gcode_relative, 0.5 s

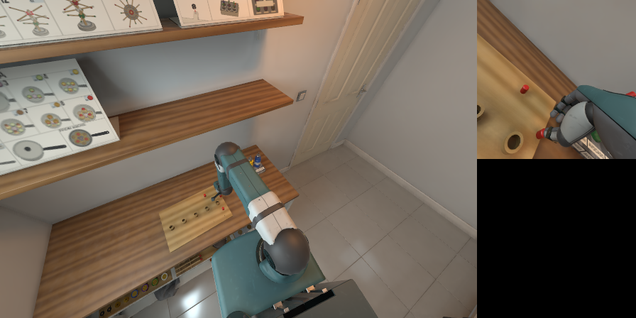R 573 99 65, 0 0 -100, 99 16 0, 22, tips 15 29 124, 21 66 126, 4 66 125. Base. Camera 13 148 1059, 61 -21 -76, -33 -94 0

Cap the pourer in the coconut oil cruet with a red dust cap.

G91 G1 X-5.6 Y-3.2 Z0.1 A0.0 B0.0 C0.0 S25.7
